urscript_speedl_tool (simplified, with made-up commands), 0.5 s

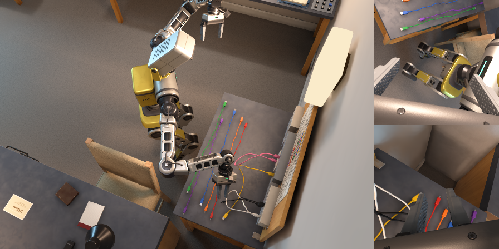R 51 1609 362, -13 65 -75, -88 -42 -22, 31. L 25 1358 1158, -12 82 -56, -77 -43 -47, 110. Base. Camera 1823, -7 90 43, 100 8 0

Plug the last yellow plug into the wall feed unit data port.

right: speedl(in_tool([-0.128, -0.012, 0.173, -0.18, -0.79, 1.20]), a=5)
right: rq_move(184)
left: speedl(in_tool([0.000, 0.000, 0.000, 0.00, 0.00, 0.00]), a=5)
left: rq_move(0)
set_base([0.000, 0.000, 0.000])
